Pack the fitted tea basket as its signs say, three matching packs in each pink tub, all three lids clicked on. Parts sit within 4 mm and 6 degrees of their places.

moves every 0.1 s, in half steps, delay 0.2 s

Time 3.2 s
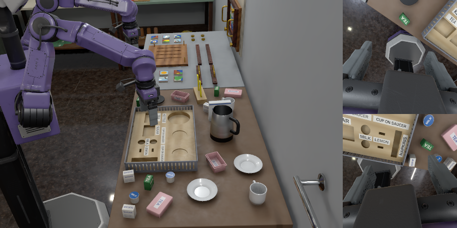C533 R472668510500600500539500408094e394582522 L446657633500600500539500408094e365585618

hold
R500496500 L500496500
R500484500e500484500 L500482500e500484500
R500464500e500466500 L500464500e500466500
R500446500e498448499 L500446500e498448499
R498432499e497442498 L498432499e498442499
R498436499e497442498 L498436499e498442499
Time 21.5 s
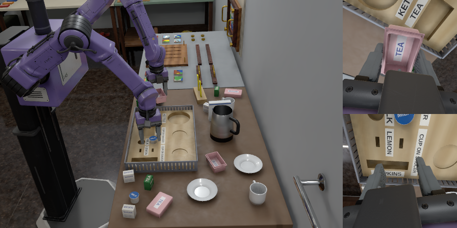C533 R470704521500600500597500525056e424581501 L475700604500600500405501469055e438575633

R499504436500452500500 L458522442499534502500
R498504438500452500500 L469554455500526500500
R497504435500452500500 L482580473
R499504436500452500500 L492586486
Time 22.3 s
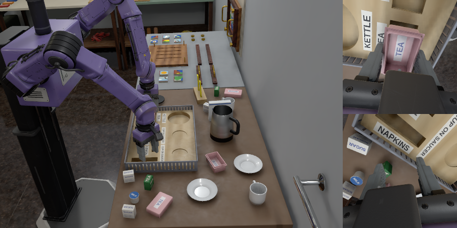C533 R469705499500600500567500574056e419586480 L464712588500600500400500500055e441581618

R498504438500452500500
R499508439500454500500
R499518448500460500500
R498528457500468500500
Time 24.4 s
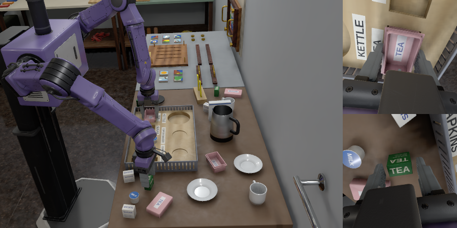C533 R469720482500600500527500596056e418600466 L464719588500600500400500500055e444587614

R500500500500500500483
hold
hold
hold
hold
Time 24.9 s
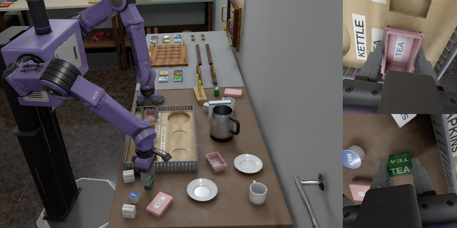C533 R469720482500600500527500596040e418600466 L464719588500600500400500500055e444587614

hold
R500488500 L500500500500500500511
R499474502 L500498500
R499448506500502500500 L500488500
R498428515500506500500 L500474500
R499416532500510500500 L501446503
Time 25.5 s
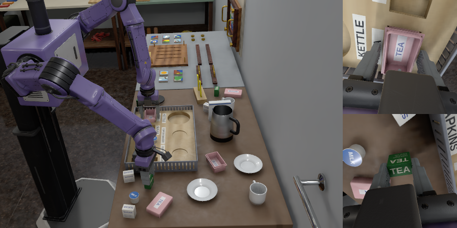C533 R469718482500600500527500596040e417599466 L464719588500600500400500500066e444587614

R497416552500516500500 L503420507
R495424574500524500500 L512400514
R496434591500530500500 L522396525
R495446609502538501500 L537408539499498502500
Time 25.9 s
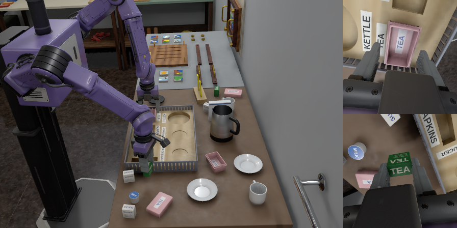C533 R469705488501600500532500595040e414591467 L465710588500600500400500500066e442582617

R495456616501538503500e517460569 L547428550
R495472590501530503500e511488528 L539456540
R497486552e502522478 L523480523
Re493550435 L508494507
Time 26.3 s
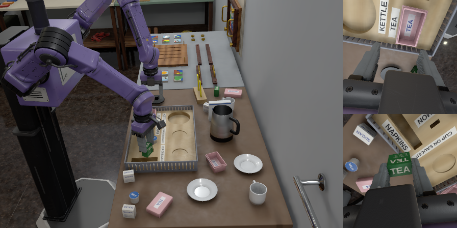C533 R468696505500600500551500586040e415582477 L470696594500600500400500499066e437573630

Re489568418
Re486576419
Re486582426
Re484584434
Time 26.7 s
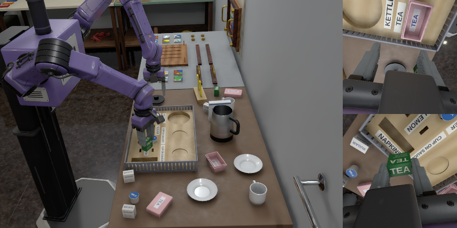C533 R467695509499600500555500584040e415587471 L472694596500600500400500499066e437573634

R501500503e484586441 L499500502
Re484590449
Re485586458
R500498512501506498500e494574475 L508500507500500500464
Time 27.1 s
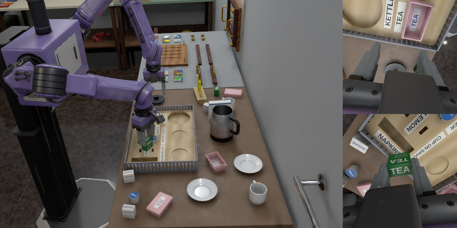C533 R467695509499600500555500584040e412600460 L472694596500600500400500499066e437573634

R498492553500518500500e517540506 L535496535500498500500
R497486598500534500500e544508539 L563494566500496500500
R496484635500544500500e569482572 L587494592500494500500
R494488649500548500500e574476587 L597498603500494500500
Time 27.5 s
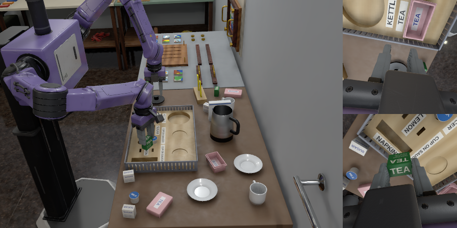C533 R467694512500600500559500581040e411613455 L475694598500600500400500499030e437573635

R494492649500548500500e572474597 L600500605
R492498645500548500500e567476606 L600500602501494498500
R493500643501550498500e561480612 L598498601
R492502645501550498500e554484619 L600498602501494498500
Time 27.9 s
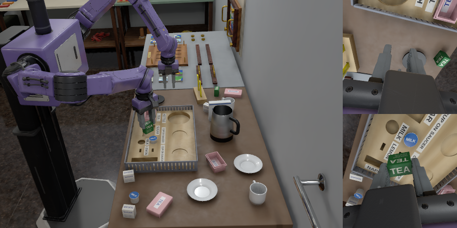C533 R467693533500600500576501565040e422610468 L488693612499600499400499496030e440578646

R493504647501550498500e547490624 L599498604500494500500
R493508647500548500500e539496629 L599500604500494500500
R492512645500548500500e529500630 L598498601
R492518640502548501500e523512633 L594498596501496498500
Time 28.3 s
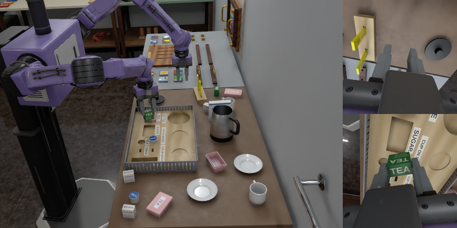C533 R466693560500600499592500538040e432606487 L506693631499600500400499493030e443587654

R493526631501546498500e514522628 L582498585501496498500
R494534618503540499500e508536610 L566500568501496498500
R494544595501532498500e504544591 L548500548501496498500
R497548566503522499500 L531500530
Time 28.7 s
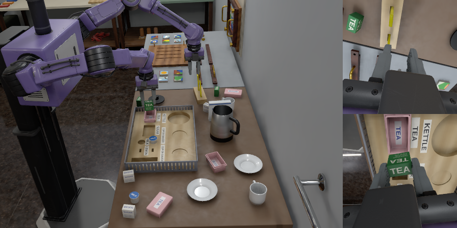C533 R465696583500600499599500513040e436608509 L521693646499600499400499490030e447598657

R499546537 L517498515
R501536514501506498500
hold
hold
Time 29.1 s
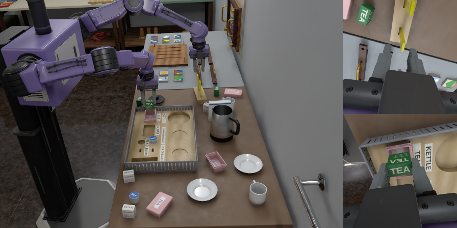C533 R464703593500600500600500501040e437614521 L526693652500600500401500489030e450604657

hold
hold
R501506498502500501500 L498510499
R502514497 L496522500
R501522498 L496542500
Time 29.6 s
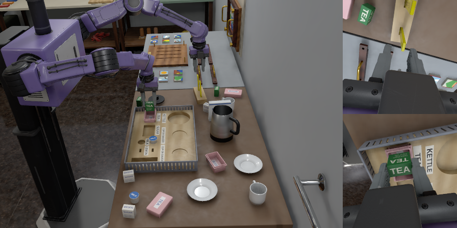C533 R464705594500600500600500500040e437616523 L527693652500600500401500489030e450604657

R501528498 L497554501
R499532502 L497552501
R499536502 L497542501
R499534502 L500524500
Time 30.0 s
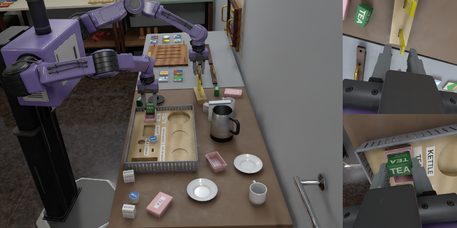C533 R464708594500600500600500500040e437617523 L526698652500600500401500489030e451607656

R500526500 L500512500
R498516499
hold
R500502500
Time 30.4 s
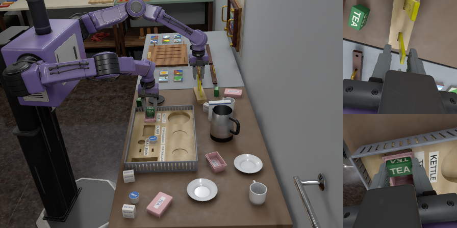C533 R464714594500600500600500500040e437621524 L526704652500600500401500489030e452610656

L500500500500500500476
hold
hold
hold
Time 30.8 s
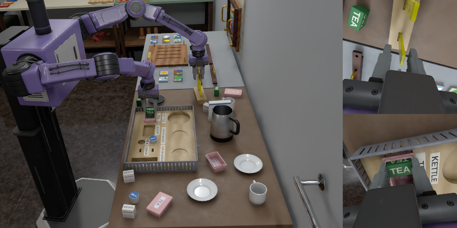C533 R464715594500600500600500500040e437621524 L526704652500600500401500489030e452610656

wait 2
R500500500500500500510 L500490500
L500476500
R500490500e501502494 L500456500
R499474497 L499442497
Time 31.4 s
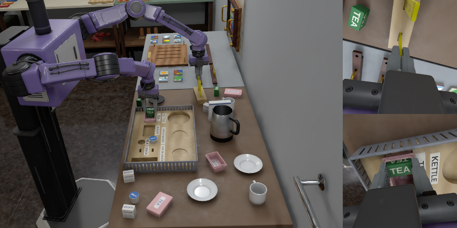C533 R464715594500600500600500500050e437621524 L526704652500600500401500489005e452610656

R499446495 L495434490
R499424486500502500500 L488434477
R497424466500506500500 L479438454
R496438441500512500500e499444439 L469444432500502500500
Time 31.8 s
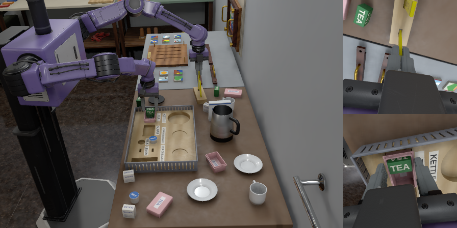C533 R464711594500600500600500500050e437620523 L526696652500600500401500489005e450605657

R494466410500518500500e500456416 L458452407e480440486
R495488385500524500500e495466399 L451460388500504500500
R493504368500526500500e489470391 L446468376499504502500
R491510359499528502500e481472388 L444474373499504502500
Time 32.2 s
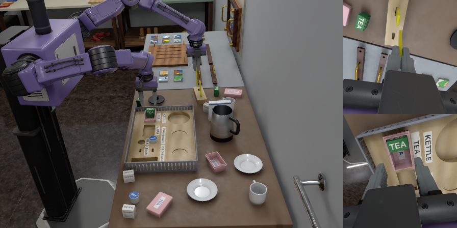C533 R464701586500600500600500494050e437610514 L522686643500600500401500489005e447595655

R491512357499528502500e474474388 L443480370499504502500
R491510357499528502500e468482390 L441486369
R491510357499528502500e460480392 L441490369500504500500
R491510357499530502500e455488396 L441492369
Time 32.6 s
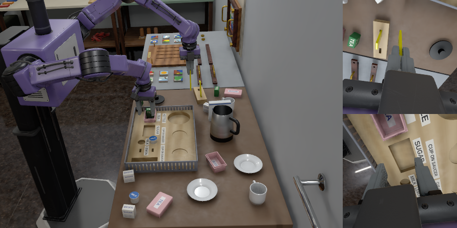C533 R463702564500600501598500479050e434606496 L513682622500600500400500492005e444586649

R491510357500530500500e447490398 L441494369500504500500
R492510358500530500500e442496399 L441496369499504502500
R492510358500528500500e435500402 L441498369499504502500
R492512358497528501500e433504410 L441498369499504502500
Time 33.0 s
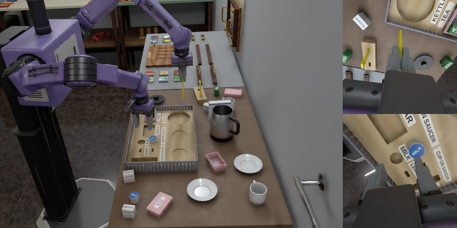C533 R461703541500600501593500463050e427603478 L503680601500600500400500493005e443581639

R490512358497528501500e428506414 L440500371500504500500
R491510357497528501500e424510421 L440502371
R490510358499528502500e421512426 L441504369500504500500
R492510358500528500500e419516433 L441508369
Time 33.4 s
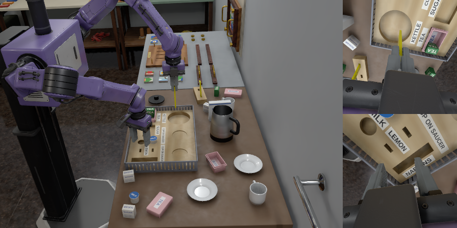C533 R460705517500600500586500449050e416603463 L494680579500600500400500495005e441579626

R492510358500530500500e420520440 L441510369499504502500
R492510358498528499500e420520447 L442516372
R491512359497528501500e425524455 L442520372498504499500e491536422
R492512367497526501500e434526462 L444526375498504499500e501550433
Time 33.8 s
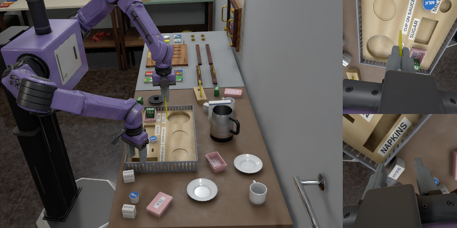C533 R459707494500600501577500436050e403606451 L484681558500600501400500497005e439581612

R492524385499524502500 L449532387e511562446
R494534413499518502500 L457540401e517570456
R496538444499512502500 L468548425498502499500e516568465
R500532472 L476554446e516564474
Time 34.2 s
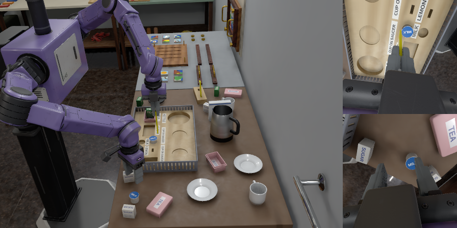C533 R457708474500600500567500426050e391610444 L476684540500600501400500499005e439588600

R501520491 L487548471e515552486
L492538486e513538494
L498522496
hold
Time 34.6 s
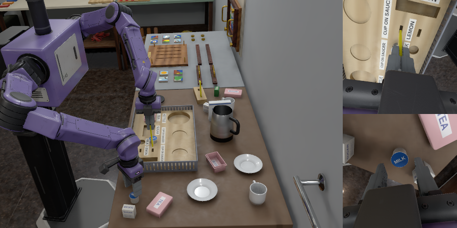C533 R457715465499600500562501421050e390613443 L470693527500600500400500500005e441599595

hold
R500500500
hold
hold
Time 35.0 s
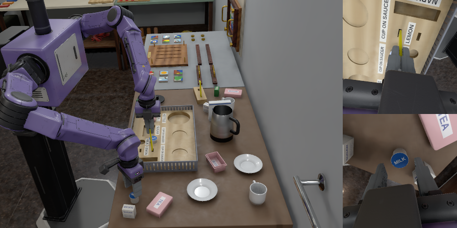C533 R457715465499600500562500421050e391613443 L470696526500600500400500500005e442601595

R500508500 L502506501
R500518500 L502514501499500502500e509516505
R500534500 L503524502e517532510
R499544502 L506530501500500504500e516538508
R500540500 L506532501500500504500
R500532500 L506528501500500504500
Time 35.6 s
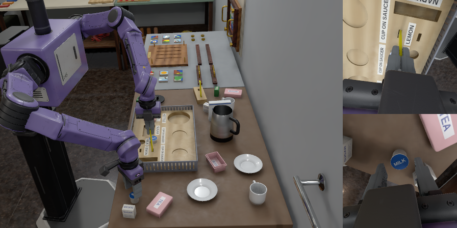C533 R457717465499600500562500421050e392613444 L470697526500600500400500500005e444603596

R498518499 L504518500
R500510500
hold
R500502500
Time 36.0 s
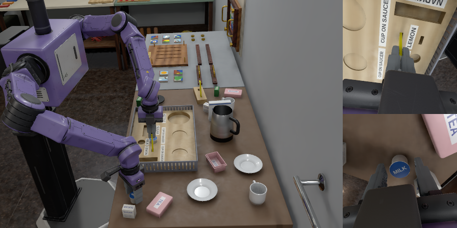C533 R457723465499600500562500421050e395615445 L471702526497600500400497500005e445608596

hold
R500500500500500500482
hold
R499500502
